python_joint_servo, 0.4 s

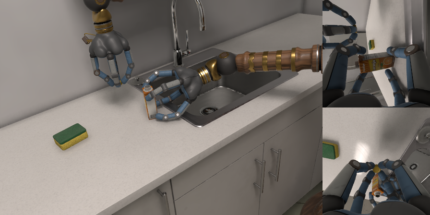R joints 59 85 -95 61 89 -84 -161, 758 -632 1032, -1 1 -100, -95 30 1, 21, tips 0 -20 179, 22 0 178, 1 21 178, -19 0 178. L joints -75 49 33 38 -99 -40 128, 680 -517 969, 93 -25 -28, -37 -63 -68, 90, tips 0 55 179, 54 0 179, 0 -55 179, -56 0 179. Torso joints 432. Camera 984 261 1435, -34 -79 -51, -88 46 -13
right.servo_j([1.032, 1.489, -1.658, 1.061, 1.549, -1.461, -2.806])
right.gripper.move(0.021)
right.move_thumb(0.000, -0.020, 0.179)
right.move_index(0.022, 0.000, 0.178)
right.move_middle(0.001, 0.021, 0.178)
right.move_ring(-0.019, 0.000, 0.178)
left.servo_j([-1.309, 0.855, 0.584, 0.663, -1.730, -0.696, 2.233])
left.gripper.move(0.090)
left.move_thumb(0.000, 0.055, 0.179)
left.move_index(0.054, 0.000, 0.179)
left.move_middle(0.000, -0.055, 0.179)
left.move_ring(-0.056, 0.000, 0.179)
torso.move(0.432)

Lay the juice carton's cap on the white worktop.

right.servo_j([1.009, 1.414, -1.707, 1.000, 1.507, -1.368, -2.806])
right.gripper.move(0.006)
right.move_thumb(0.002, -0.008, 0.173)
right.move_index(0.002, -0.001, 0.167)
right.move_middle(0.000, 0.005, 0.170)
right.move_ring(-0.006, 0.001, 0.171)
left.servo_j([-1.477, 0.778, 0.727, 0.916, -1.646, -0.699, 2.050])
left.move_ring(-0.055, 0.000, 0.179)
